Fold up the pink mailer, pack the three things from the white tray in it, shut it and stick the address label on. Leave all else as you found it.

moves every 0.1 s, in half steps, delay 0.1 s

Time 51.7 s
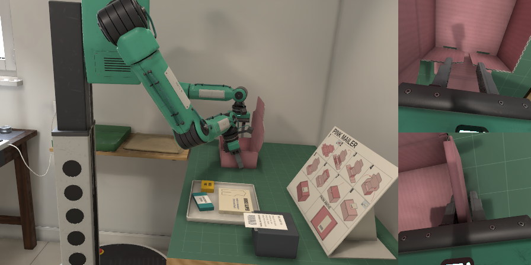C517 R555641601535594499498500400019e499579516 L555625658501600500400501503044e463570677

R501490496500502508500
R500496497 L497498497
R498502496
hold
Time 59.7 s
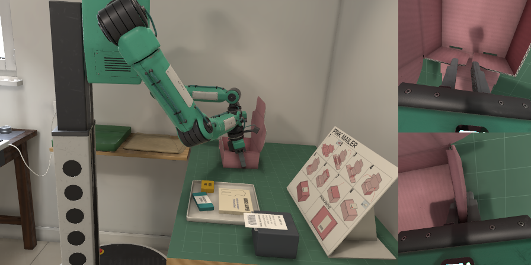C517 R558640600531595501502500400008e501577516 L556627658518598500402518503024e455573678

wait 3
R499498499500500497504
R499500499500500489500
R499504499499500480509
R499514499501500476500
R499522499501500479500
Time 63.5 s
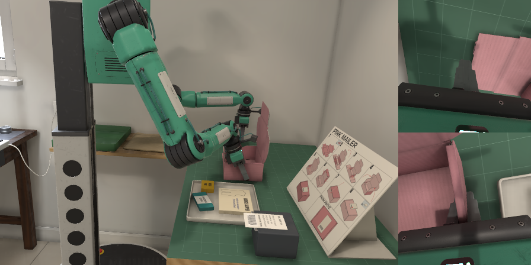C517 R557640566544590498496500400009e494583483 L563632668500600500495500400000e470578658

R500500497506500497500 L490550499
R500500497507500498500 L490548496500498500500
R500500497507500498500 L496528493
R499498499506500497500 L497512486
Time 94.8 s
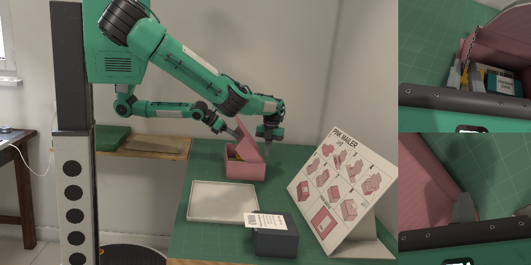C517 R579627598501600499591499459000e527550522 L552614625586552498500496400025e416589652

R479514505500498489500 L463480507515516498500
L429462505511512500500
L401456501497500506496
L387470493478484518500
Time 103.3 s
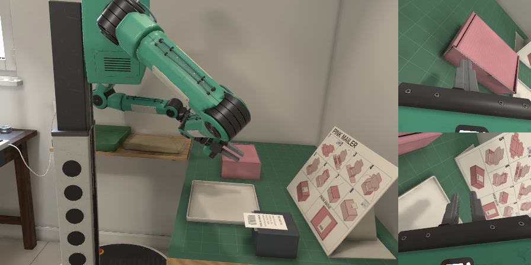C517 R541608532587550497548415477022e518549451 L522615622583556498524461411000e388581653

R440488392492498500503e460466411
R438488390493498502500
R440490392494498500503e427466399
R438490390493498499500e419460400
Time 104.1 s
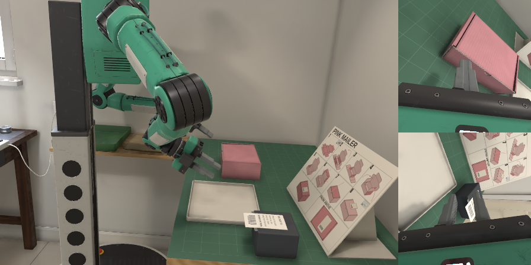C517 R520606489587549496548413488028e490529413 L522615622583556498524461411000e388581653

R530538394488496486503
R537544395488494486500
R536538403490496488500
R522522438494498492500
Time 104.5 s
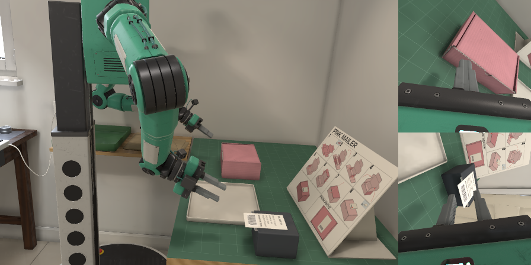C517 R527615464592539495539408497031e482523407 L522615622583556498524461411000e388582653

R505506480
hold
hold
hold
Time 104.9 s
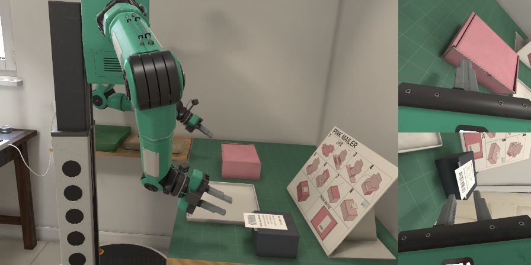C517 R528616461593538495538407498031e481522407 L522615622583556498524461411000e388582653

hold
R499498504
hold
hold
hold
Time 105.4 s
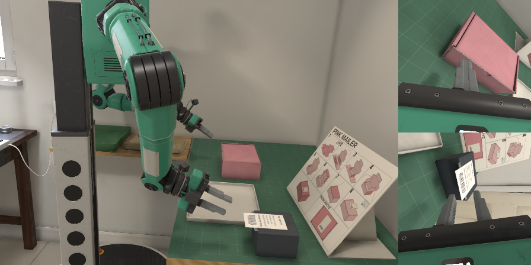C517 R528616462593538495538407498031e481523407 L522615622583556498524461411000e388582653

R514512500500500486500
R531526496498500473497
R541530494499500469500
R544524494499500472500e530550536
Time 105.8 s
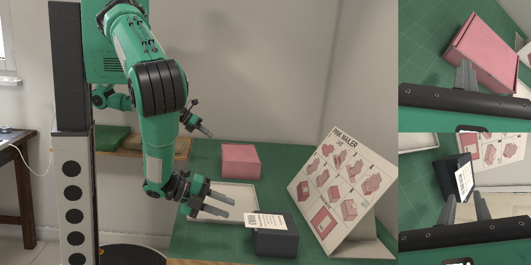C517 R533620461596526495526403499028e485531411 L522615622583556498525461411000e388582653

R548516498499500477497
R550508500498500485500
R528504499498500493500
R508500500500500497500
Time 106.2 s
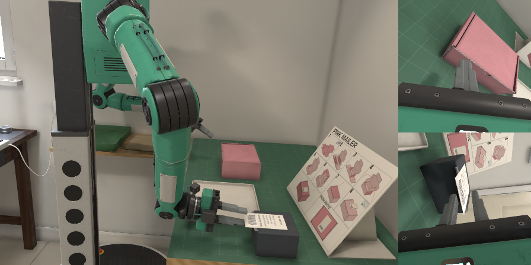C517 R544623460599511495511401499025e490537416 L522615622583556498524461411000e388581653

hold
R497498500500500500475
hold
hold
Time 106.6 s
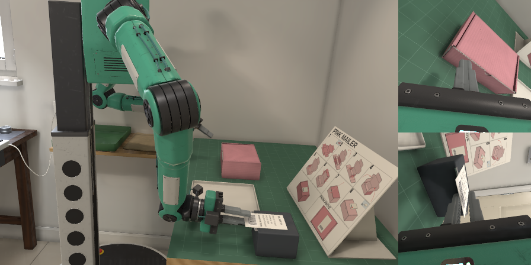C517 R544623460599511495511401499000e490537416 L522615622583556498524461411000e388581653

R499496501
R497494503
R493478502499500501500
R487458502500500506500
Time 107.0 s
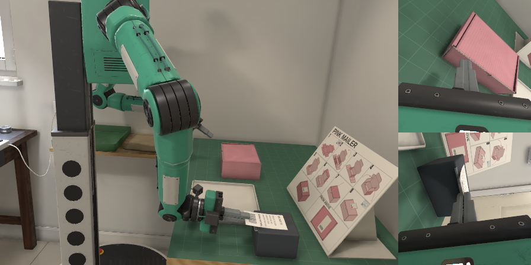C517 R544623460599511495511401499000e489536415 L522615622583556498524461411000e388581653

R479432502500500508500
R477420504499500510500
R485444502500500506500
R493478502
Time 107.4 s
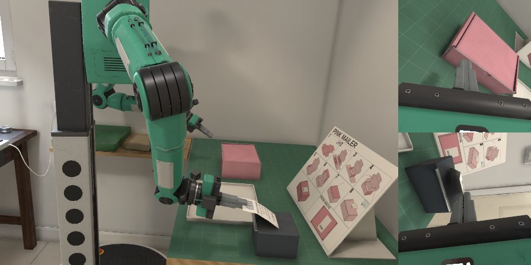C517 R540609460598517495517402499000e483524408 L522615622583556498524461411000e388581653

hold
hold
R496494545e523520516 L508496497500500508500
R490490592e539540531 L520490496502502515500
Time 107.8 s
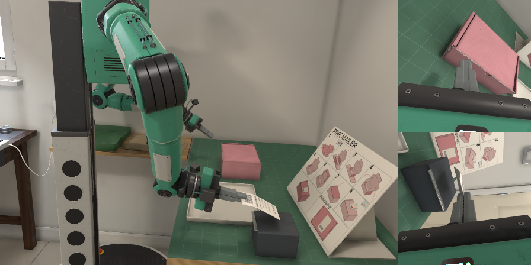C517 R540608461598517495517401499000e485525409 L522615622583556499525461411000e390582653

R493490616e544556544 L527488498502504518500
R495494613e543560548 L527490498502504518500
R494496612e543562554 L525490493502504518500
R494496609e542564561 L524488495505504518500
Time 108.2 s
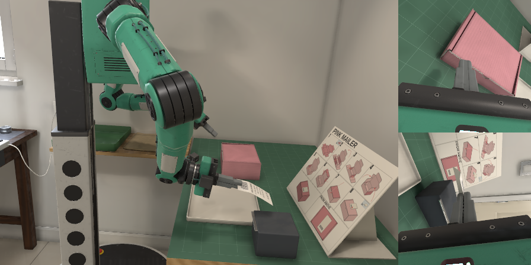C517 R539607484598517495517402499000e494538419 L528613621574567498528466410000e403585658

R495498611500498500500e539564567 L524488495503502517500
R497498612e536562572 L527488495502502518500
R497498612e535562579 L527488495501504520500
R497498609 L528492496499504518500
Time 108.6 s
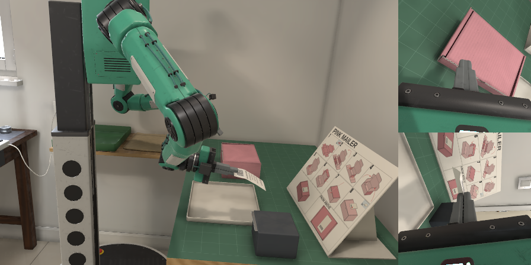C517 R538607508598518496518402499000e502551435 L534610620565576498530472409000e417587658

R495498611e507566578 L531496496498504517500
R494498612e486572574 L534498493498504517500
R495498611e479572576 L534498493498504517500
R495498608e474568577 L535498495498504517500
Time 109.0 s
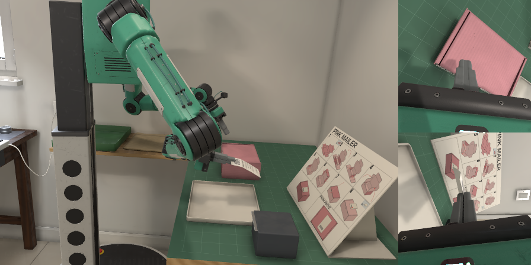C517 R538607532598518496518402499000e501566451 L541610618554584495531475408000e431588657

R495498608e483558585 L535498497496504519500
R497498609501498499500e499544592 L534498496496504519500
R501500610e506534599 L535498495498504517500
R507502607e508526600 L535498495498504517500
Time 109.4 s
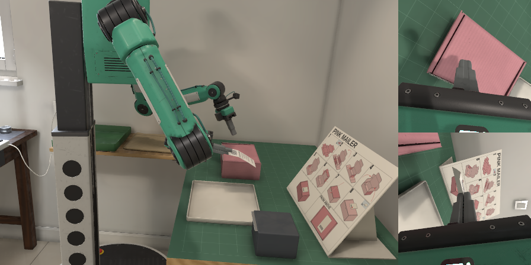C517 R537607555598517496517402499000e500577471 L549610618542590492531477408000e445588656

R511502609500498500500e508518603 L534498493496504519500
R515502607e506512602 L532498495496506519500
R516502608e504508602 L534498493498504517500
R516502606e499504600 L534498493498504517500
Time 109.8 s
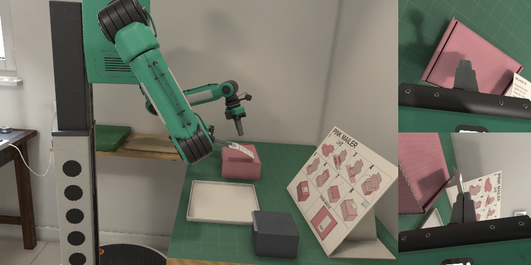C517 R541608578598517496517401499000e501580493 L557610616529595489531479407000e459585653

R515502604e495500602 L534496493496504516500
R513502600e493496598 L532496495496504516500
R508500562 L517498497
L506496497
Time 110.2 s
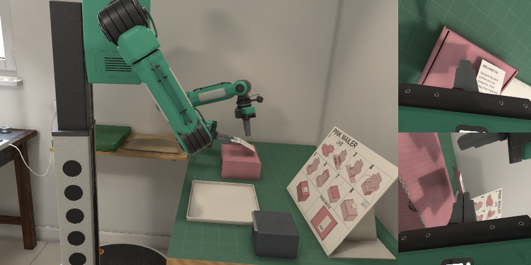C517 R544608601598517497517402499000e499580512 L564610616517597486531481407000e469582650

L498496496500500500500
R497498494500498500500
R500504497 L498500493
R501520501 L502506477
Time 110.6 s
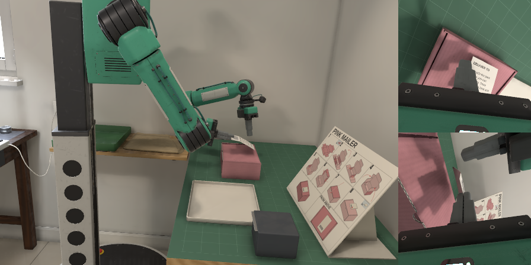C517 R544608601598517497517402499000e499580512 L564610615517597486531481407000e469582650

R500534503 L503514456
R497534500500502500500 L504518446
R493526499 L502520448
R490522499 L504528452
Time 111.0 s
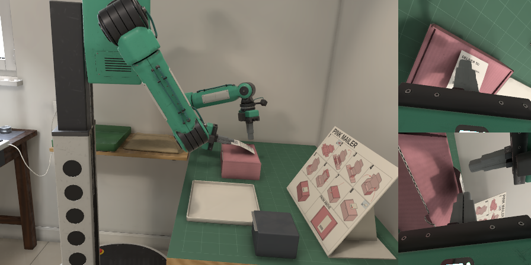C517 R544615601598517496517402500000e496581514 L565614606517598486531481407000e471583644

R490520499 L503534459
R493514499 L501534476
L498530490
L499528499
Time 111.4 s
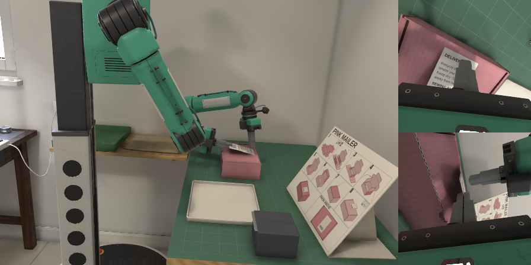C517 R543619601598517496517402500000e495582515 L566621600517598486531481407000e471584640

L499526499
L499516499500500500500
hold
hold
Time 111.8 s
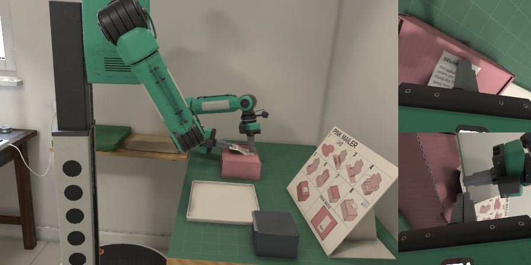C517 R543619601598517496517402499000e495582515 L566624600517598486531481407000e470584639

R496496499500500500510
R487494499500500500512
R450492500
R414496502e470514505
